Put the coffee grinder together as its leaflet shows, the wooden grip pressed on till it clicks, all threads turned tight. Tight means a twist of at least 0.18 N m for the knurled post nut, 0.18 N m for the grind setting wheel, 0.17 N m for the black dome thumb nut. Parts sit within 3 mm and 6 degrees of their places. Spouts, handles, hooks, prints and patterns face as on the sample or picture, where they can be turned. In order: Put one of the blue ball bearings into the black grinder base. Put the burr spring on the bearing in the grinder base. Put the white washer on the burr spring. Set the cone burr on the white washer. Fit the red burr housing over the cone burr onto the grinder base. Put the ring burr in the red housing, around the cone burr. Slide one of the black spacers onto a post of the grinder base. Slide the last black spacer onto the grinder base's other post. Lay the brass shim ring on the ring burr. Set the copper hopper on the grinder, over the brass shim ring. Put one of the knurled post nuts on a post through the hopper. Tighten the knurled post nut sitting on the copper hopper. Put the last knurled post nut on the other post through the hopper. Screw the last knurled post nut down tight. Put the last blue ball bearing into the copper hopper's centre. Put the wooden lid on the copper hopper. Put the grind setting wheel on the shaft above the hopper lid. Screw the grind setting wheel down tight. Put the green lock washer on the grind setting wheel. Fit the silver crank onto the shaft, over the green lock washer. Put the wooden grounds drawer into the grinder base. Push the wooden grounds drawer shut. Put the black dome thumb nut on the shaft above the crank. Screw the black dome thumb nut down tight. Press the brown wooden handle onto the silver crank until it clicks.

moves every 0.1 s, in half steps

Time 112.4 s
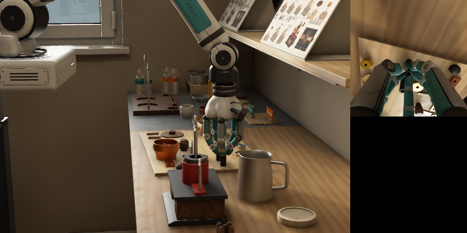C513 R532610620500600500414500551011t500487646i513496647m508512647r492511646l488496647e467469630

Rt500507496i489503493m494491494r506492494l510503494
Rt500505497i491503495m496492495r504494496l508503495
hold
hold
R496482498
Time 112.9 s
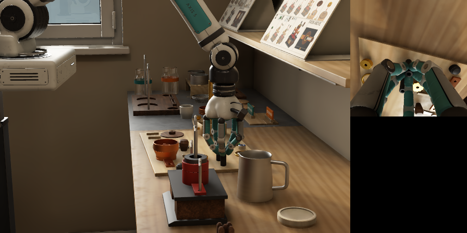C513 R532610620500600500414500551011t500487646i512496647m508512646r492511646l488496646e467469630

R493464495
R484452485
R473448470500504500500t500506497i490503494m495492495r505493495
R468440446500512500500l509504495
R470432425500516500500
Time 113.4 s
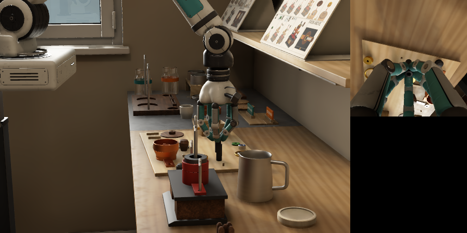C513 R527598613500600500416500554011t500487646i512496647m508512646r492511646l488496646e458460627

R479432411500520500500t500507497
R488436403500524500500t500508496i488503493m494490494r506492495l511504494
R496442396500528500500i487504493m493489493r507491494l512505493
R499446394500528500500
R503450393500528500500
